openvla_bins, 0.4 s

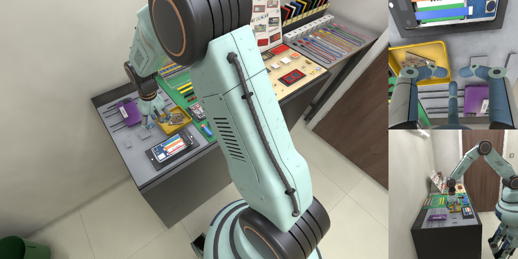R -151 -28 757, 1 58 82, -100 0 1, 26, tips 0 -21 133, 18 11 133, -18 10 133. Camera 643, 0 -57 -82

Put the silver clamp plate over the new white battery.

68 100 148 128 122 123 47 128 128 128 128 128 128 128 128 128
